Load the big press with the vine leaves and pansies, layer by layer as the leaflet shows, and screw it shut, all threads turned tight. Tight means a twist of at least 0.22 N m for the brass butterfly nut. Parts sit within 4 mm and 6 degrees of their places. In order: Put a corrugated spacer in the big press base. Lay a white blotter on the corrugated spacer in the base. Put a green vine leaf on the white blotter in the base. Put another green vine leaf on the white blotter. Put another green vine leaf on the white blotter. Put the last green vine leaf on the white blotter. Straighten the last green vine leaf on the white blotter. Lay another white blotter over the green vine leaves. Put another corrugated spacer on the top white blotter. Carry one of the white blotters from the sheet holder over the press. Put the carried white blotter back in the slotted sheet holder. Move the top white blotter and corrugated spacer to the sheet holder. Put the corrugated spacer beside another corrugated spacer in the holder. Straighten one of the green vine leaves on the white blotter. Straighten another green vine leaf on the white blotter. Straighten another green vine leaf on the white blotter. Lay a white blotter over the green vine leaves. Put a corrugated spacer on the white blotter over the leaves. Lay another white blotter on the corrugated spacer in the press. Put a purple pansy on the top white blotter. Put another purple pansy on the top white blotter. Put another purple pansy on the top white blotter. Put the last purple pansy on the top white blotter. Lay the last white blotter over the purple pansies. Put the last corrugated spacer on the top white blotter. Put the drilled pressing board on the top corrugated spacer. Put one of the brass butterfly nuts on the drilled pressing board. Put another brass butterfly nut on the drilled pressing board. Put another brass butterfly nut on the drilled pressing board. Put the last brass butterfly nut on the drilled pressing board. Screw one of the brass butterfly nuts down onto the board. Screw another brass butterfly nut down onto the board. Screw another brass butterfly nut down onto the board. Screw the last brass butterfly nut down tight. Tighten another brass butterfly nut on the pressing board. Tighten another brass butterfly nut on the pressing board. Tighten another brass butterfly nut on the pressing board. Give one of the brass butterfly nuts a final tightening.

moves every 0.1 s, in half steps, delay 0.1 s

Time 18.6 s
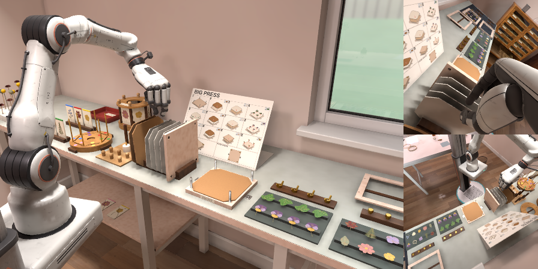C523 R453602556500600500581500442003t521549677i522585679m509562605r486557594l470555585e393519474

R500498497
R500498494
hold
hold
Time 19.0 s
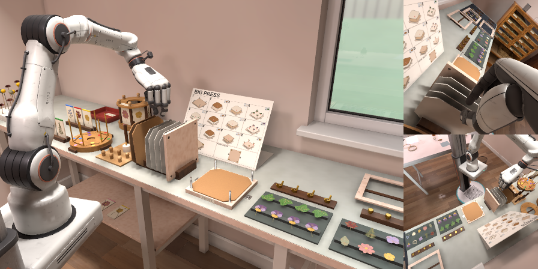C523 R453602556500600500581500442003t521549677i522585679m509562605r486557594l470555585e393518473

hold
R497514500
R494530500
R494538500
R496534498
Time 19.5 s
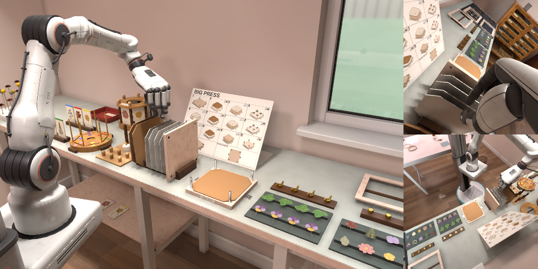C523 R453605556500600500581500442003t521549677i522585679m509562605r486557594l470555585e393519474

R497534497
R497532500
R496530501
R494524503
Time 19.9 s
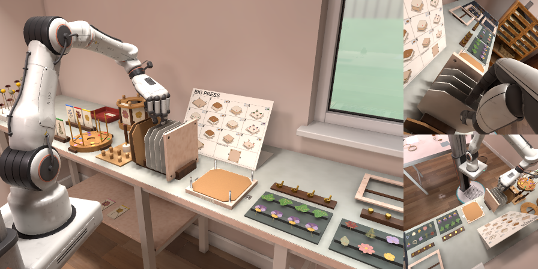C523 R452613556500600500581500442003t521549677i522585679m509562605r486557594l470555585e394520476

R496514501
R499502499
hold
hold
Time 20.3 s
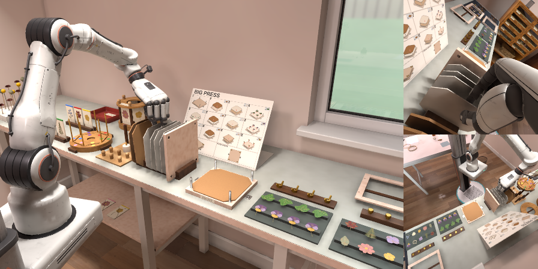C523 R451617557500600500581500442003t521549677i522585679m509562605r486557594l470555585e394520477

Rt500503500i501496500
Rt500505500i501494500
Ri501494500
Rt500505500i501493500
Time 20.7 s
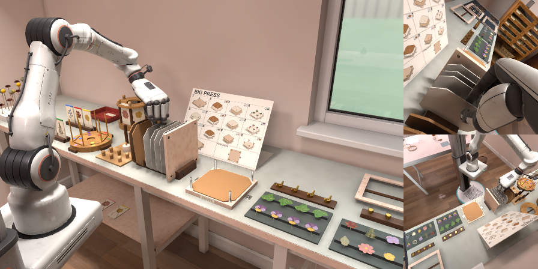C523 R451617557500600500581500442000t522552677i523580679m509562605r486557594l470555585e394520477

Rt500504500i501494500
Rt500504500i500495499
R500494497t500501500
R503478494t500506498i501493498m500500499r500500499l500501498
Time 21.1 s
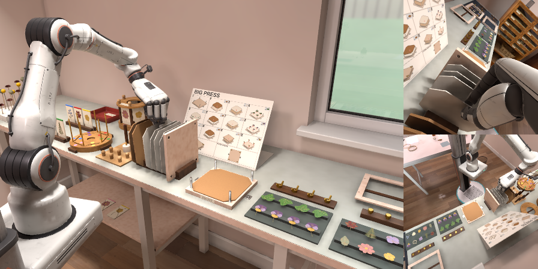C523 R451617557500600500581500442000t522555677i524576679m509562605r486557594l470555585e394520477

R506458495t501510496i502488496m500499495r500500496l501500496
R506438495t501513495i502486495l501501496
R506426495m500500495r500500496l501501496
R503408497t501514496m500500495r500500496l501501496
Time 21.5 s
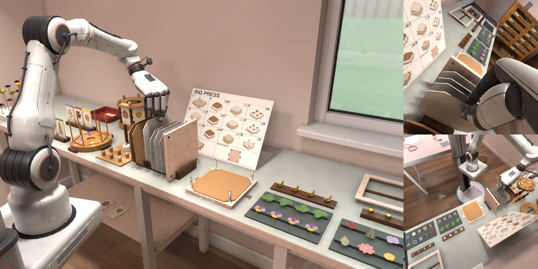C523 R452607556500600500581500442000t521556676i523574678m509561600r486557590l470556581e393519475

R501388499i502487496r500500496
R499372499m500500496r500501496l500501497
R499366499m500500496r500501496l500501497
R502368496500500500500
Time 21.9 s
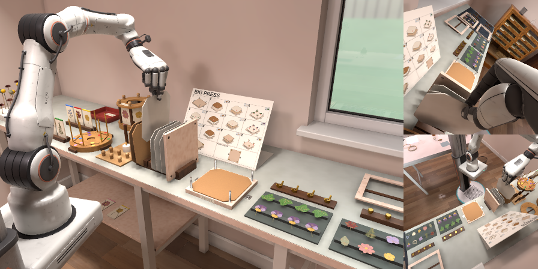C523 R453582556500600500581500442000t521556677i523573678m509562595r486558585l470557577e393518471

R510376488504504502500m500500496r499501496l500501497
R544420453517518503500
R579472418531532507500m500501497r499501497l500501498
R601508394538538508500m500502498r500502498
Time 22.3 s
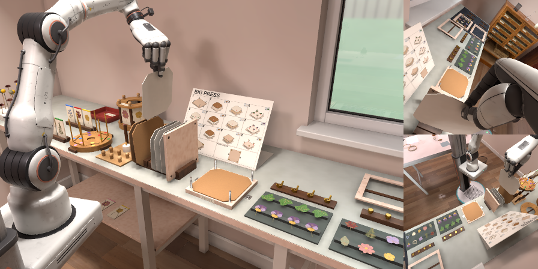C523 R459561550499600509576507435000t521556677i523573678m509562591r486558581l469559573e394517469

R601522391539542510500
R600530393541544508500
R598530394541542508500
R598530394539542507500
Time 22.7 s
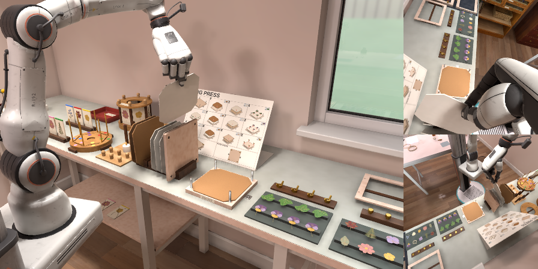C523 R481566530498592539552535422000t521556677i523573678m509564589r486560580l469559573e394512452

R595532394539544507500
R584546397542548507500
R567562402545550510500
R538584415548552510500
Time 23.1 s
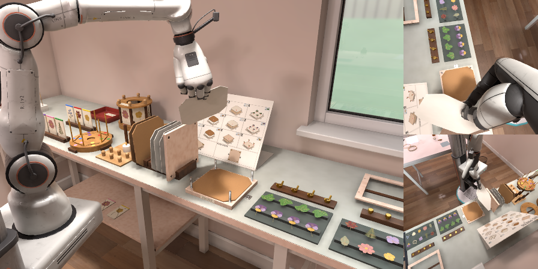C523 R501574509509575565523562425000t521556677i523573678m509564589r486560580l469559573e392511443

R509600428548554510500
R485610443546552509500
R473614451545550510500
R470616457542548510500
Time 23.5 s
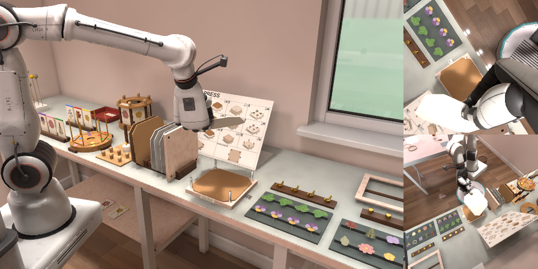C523 R504594496532549581492587451000t521556677i524573678m509564589r486560580l469559573e385510437

R473610462536542510500
R475608471529534508500
R482614478522526506500
R491612487513516505500
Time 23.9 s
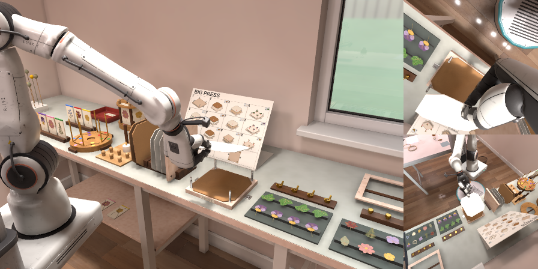C523 R501617488552530580477595480000t521556677i524573678m509564589r486560580l469559573e383510437

R495606494
R497586497
R496560498
R496532498
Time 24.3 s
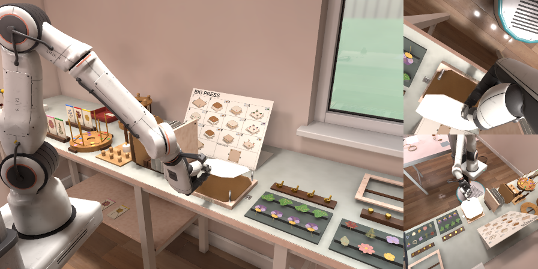C523 R500637487555527579474596485000t521556677i524573678m509564589r486560580l469559573e397511438

hold
Rt503514495i502488496r499501499
hold
hold
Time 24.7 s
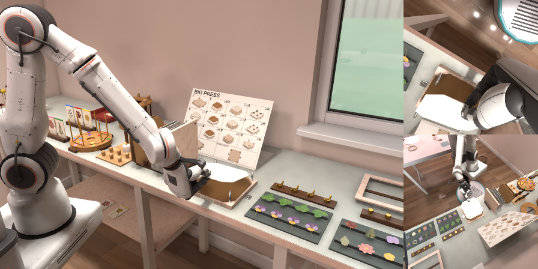C523 R500639487555528579474595485000t521555677i524573678m509564589r486560580l469559573e400512438

hold
R500500503
R498498504
hold
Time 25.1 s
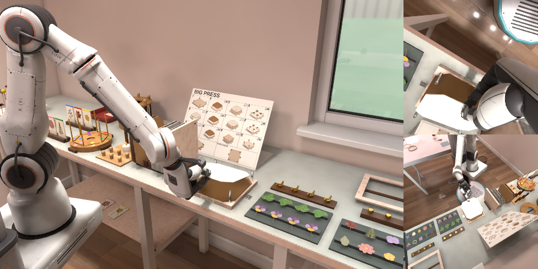C523 R500640487555528578474595484000t521555677i524573678m509564589r485560579l469559573e400512438

hold
R500500500
hold
R504508504
R512520510500502503500
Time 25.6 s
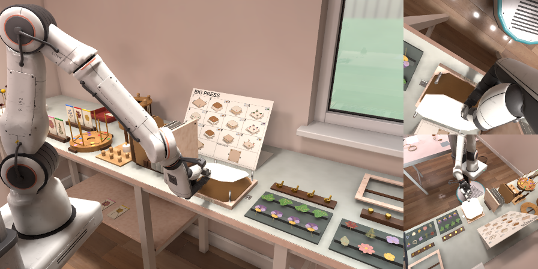C523 R500640487555528578474595484000t521555677i524573678m509564589r485560579l469559573e400512438

R515530513498502504500i502490496
R511530512
R504528504
R499526499
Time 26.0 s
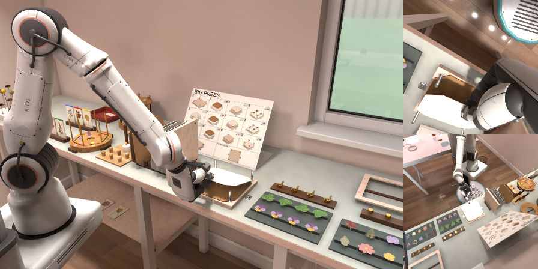C523 R503644489555530578472595484000t521555677i524572678m509564589r485560579l469559573e407514440

R496526496
R495530494
R495522494i501492497
R497510497
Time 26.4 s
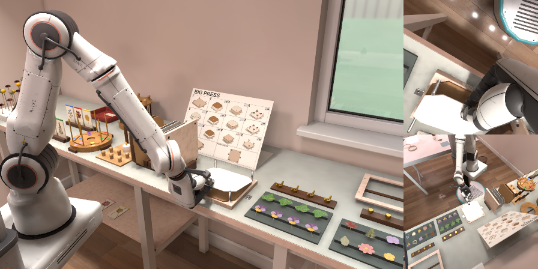C523 R503652489555529578472595484000t522554677i524571678m509564589r485560579l469559573e413515440

hold
hold
hold
R496500498t501508498i500496499
R495500494t500501500i500501500l500500501
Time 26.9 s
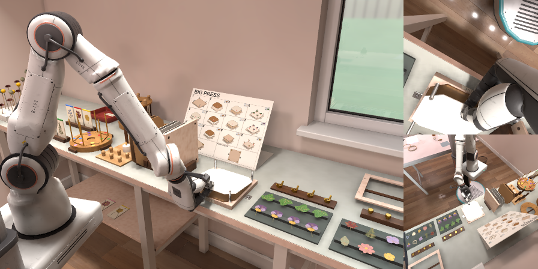C523 R502653489555529578472595484000t522554677i524571678m509564589r485560579l469559573e414516440

R489498488t500499500l500500501
R485498481t500498500i500501501l501500500
R481498477t501499499i500503501l501500500
R482494475t501500499i499505501
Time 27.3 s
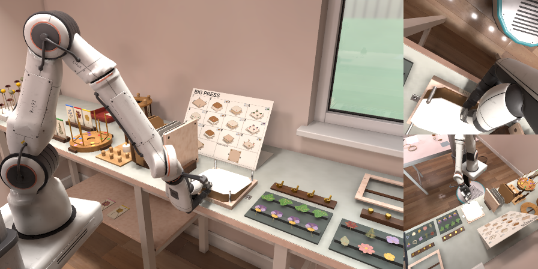C523 R500653486555530578472595484000t521550678i524572678m509564589r485561579l469559573e413515440

R481478477t501493499i498515501m500499506r500498505l500499502
R484460480500496500500t500495500i498511500m500499508l501497507
R491448484500486503500t500498500m500499506r501496506l501498505
R499444490498476507500t500502500i500501499m500497507r500499507l502497505
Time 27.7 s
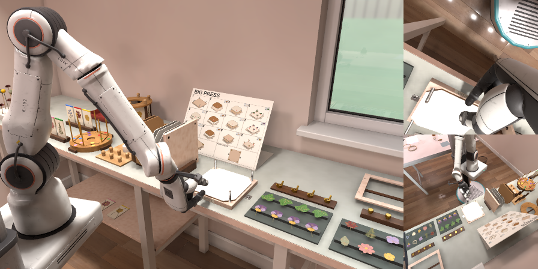C523 R496647481553530579472595483006t522546677i522584679m509563596r485559584l469557577e406513437

R507442496497466511500t500503500m500498506l501498504
R513440502497458511500m500498506r500500506
R516438502497452511500m500500503r500500503l501500503
R514440503497452514500m499501503r500500503
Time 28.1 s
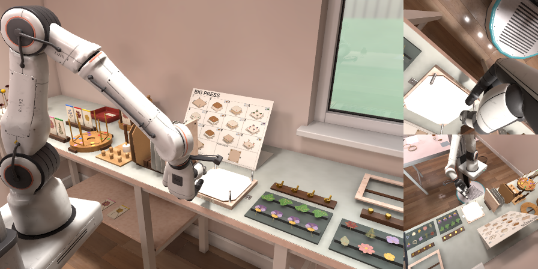C523 R496635480529535589470592473002t522549677i523584678m509560603r486557591l470554582e403512436

R514448503497460511500r500500502l500501502
R510464505500470508500
R504480504501482504500m500501501
hold
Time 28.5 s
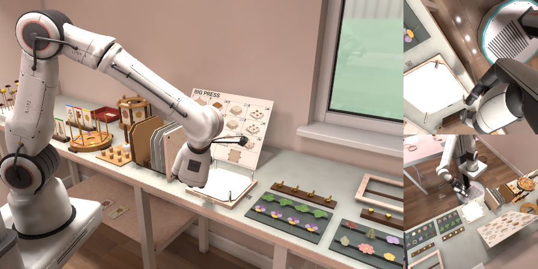C523 R497626481502539592471588463002t522549677i523584678m509561605r486557594l469555584e411515436

hold
hold
Ri500501500
Rt499493502i498510503
Rt499474504i498531504
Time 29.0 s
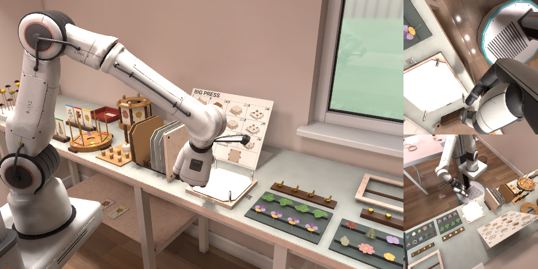C523 R497625481501539592472589463003t522549677i523584678m509562605r486557594l469555584e412515436

Rt500453502i498548501
Rt501447497i499551495
Rt501460494i501535494
hold
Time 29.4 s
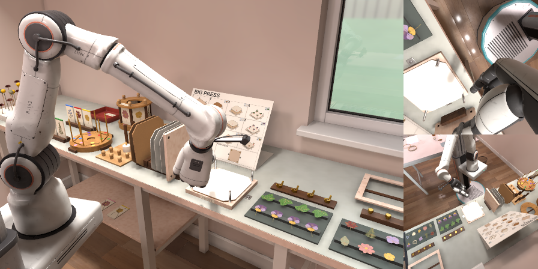C523 R497625481501539592472589463070t521505680i520632680m509562606r486557594l469555584e412515436

Rt500492498
hold
hold
R501498501t500504501i500497501
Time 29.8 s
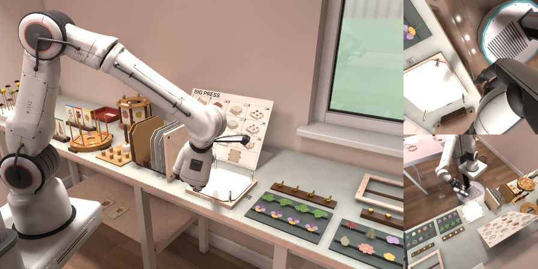C523 R497625481501539592472589463100t521484675i522649676m509562606r486557594l469555584e412515436

R511500506491494503500t500511502i500487502
R524500511483486508500t500516501i500482502
R542500518471478510500t500514501i500485501
R554500526461474511500t500510500i500489500
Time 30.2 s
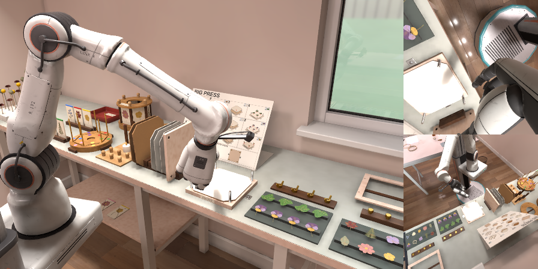C523 R500626482496544590471585457083t522495677i522636678m509562606r486557594l469555584e416517437

R561502533452472510500t500511500i500489500
R565504537446472507500t500511500i500489500
R567506542441474498500t500510500i500489500
R564512542438478490500t500510500i500489494
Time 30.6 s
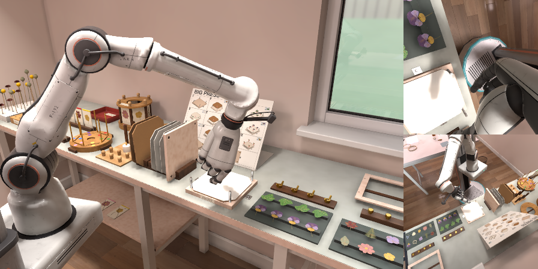C523 R511627487476570567478563426061t522509677i522621678m509562606r486557594l469555584e433527448

R558522541437482480500t500509498i500489487
R555532539437484474500t500509494i502488480
R546534534446488469500t500509487i502491484
R532532525457492466500t501508483i501497491
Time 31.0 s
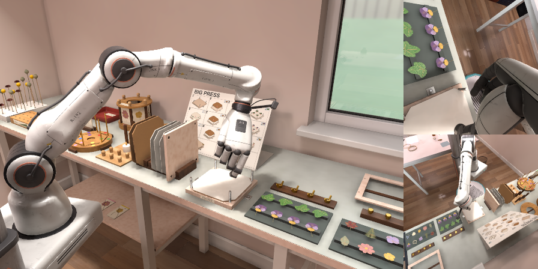C523 R525633493479595523495523403040t522521675i522605665m509562606r486557594l469555584e443541466

R519524518470494471500t500503491i500499498
R512518513479494478500t501505490
R507508504491496487500t499502500i500497500m500500499
Rt500508499i501493498m500500496r500501497l501501497
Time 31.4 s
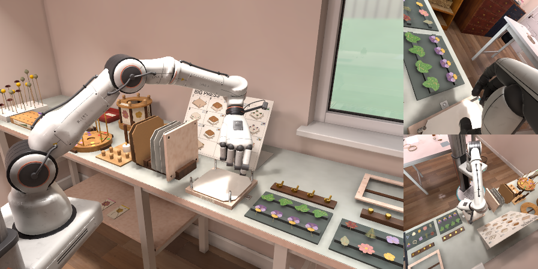C523 R531639496497600500502500400031t523529661i523601656m509562606r486557594l469555584e442546476

Rt501502497i500501500m500499500r500500501l501500500
Rt501504496i500497499m500500499r500500499l501500499
Rt501498496i500504501m500500502r500500502l500500502
Ri500502501l500500501
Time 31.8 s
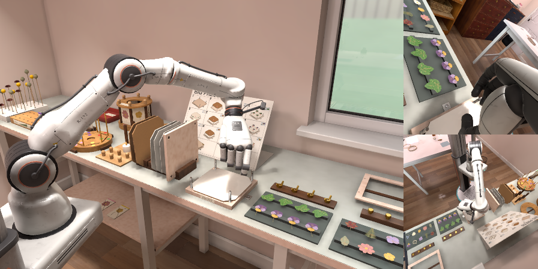C523 R532640496500600498503498400023t523535656i524598656m509561604r486557593l470555584e442546476

R496498498m500500502r500500501
R496498496
hold
hold
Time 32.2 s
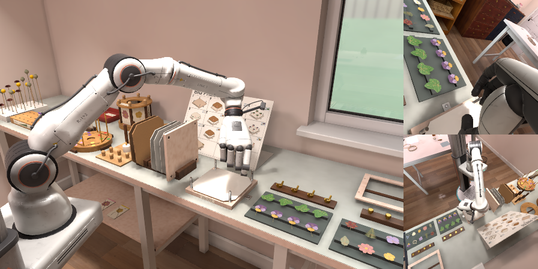C523 R532640496500600498503498400026t524533654i524600657m509562606r486557594l470555585e442546476

hold
B499497500
B497489500
B493477500
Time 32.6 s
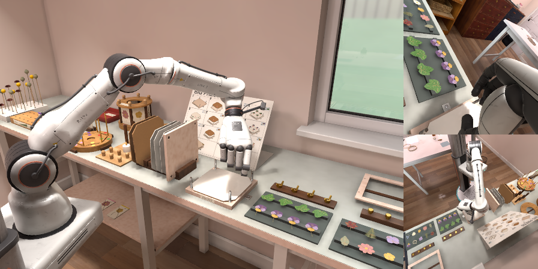C523 R532640496501600498503498400026t524533654i524600657m509562606r486557594l470555585e442546476

B490466500
B487456500
B485448500
B483442500
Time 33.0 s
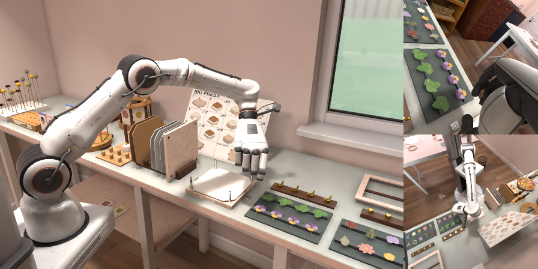C523 R544640489501600498503498400026t524533654i524600657m509562606r486557594l470555585e454546468

B483439500
R497498500 B482437500
B482439500
B484444499
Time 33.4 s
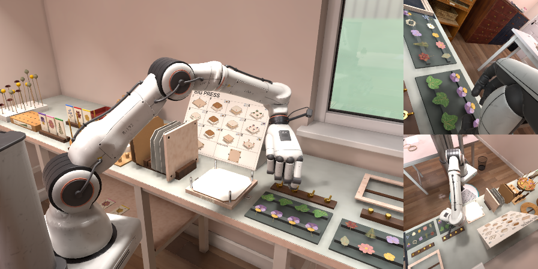C523 R570640473500600498503498400026t524533654i524600657m509562606r486557594l470555585e477546454

B486450499
B488458500
B490468500
B494479500
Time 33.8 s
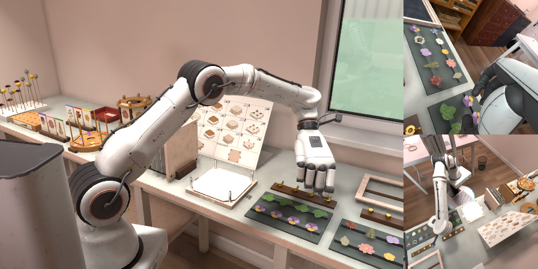C523 R587640462500600498503498400026t524533654i524600657m509562606r486557594l470555585e497546442

B498491500
hold
hold
hold
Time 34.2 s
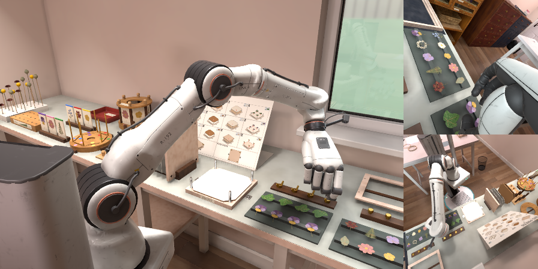C523 R591640460500600498503498400026t524533654i524600657m509562606r486557594l470555585e502546439

hold
hold
hold
R497516500500502500500
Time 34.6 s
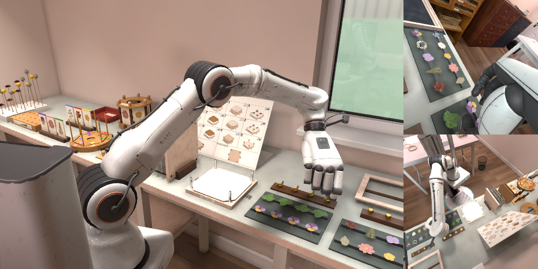C523 R592640459500600498503498400026t524533654i524600657m509562606r486557594l470555585e502546439

R497534503500506500500
R496546504499508499500
R494544505500506497500
R494546505501506499500
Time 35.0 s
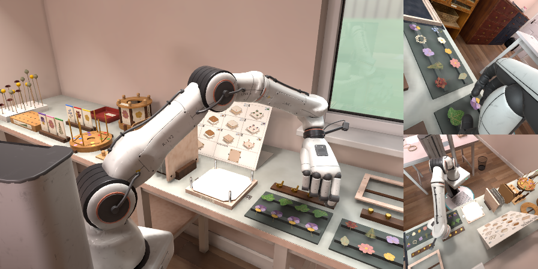C523 R591648460501600497499497400026t524533654i524600657m509562606r486557594l470555585e504549441

R498544504500508500500
R497544503500508500500
R497540503
R497530503500502497500
